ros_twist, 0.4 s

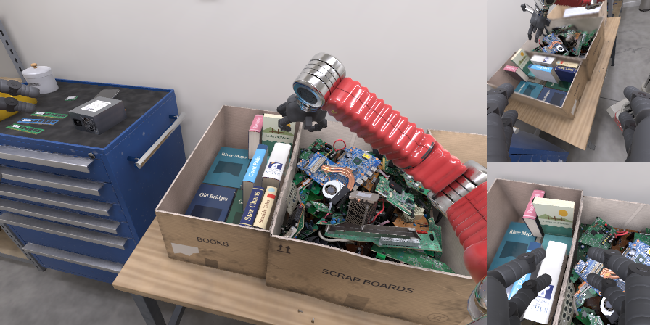R 560 -511 345, 54 -41 -73, -58 -81 3, 49, tips 18 -35 147, 18 30 146, -18 30 146, -18 -30 146. L 530 63 502, -15 -81 -57, -88 38 -30, 126, tips 18 74 147, 18 -74 147, -18 -74 147, -18 74 147. Camera 103 -46 688, 68 -42 -60, -53 -85 0

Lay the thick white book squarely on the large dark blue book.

right_twist: {linear: {x: 0.098, y: -0.013, z: -0.083}, angular: {x: 0.09, y: 0.24, z: -0.41}}
right_gripper: {position: 0.056}
right_thumb: {thumb_x: 0.000, thumb_y: 0.002, thumb_z: -0.001}
right_index: {index_x: 0.000, index_y: 0.000, index_z: 0.000}
right_middle: {middle_x: 0.000, middle_y: 0.000, middle_z: 0.000}
right_ring: {ring_x: 0.000, ring_y: 0.000, ring_z: 0.000}
left_twist: {linear: {x: 0.000, y: -0.001, z: 0.000}, angular: {x: 0.00, y: 0.00, z: 0.00}}
left_gripper: {position: 0.126}
left_thumb: {thumb_x: 0.000, thumb_y: 0.000, thumb_z: 0.000}
left_index: {index_x: 0.000, index_y: 0.000, index_z: 0.000}
left_middle: {middle_x: 0.000, middle_y: 0.000, middle_z: 0.000}
left_ring: {ring_x: 0.000, ring_y: 0.000, ring_z: 0.000}
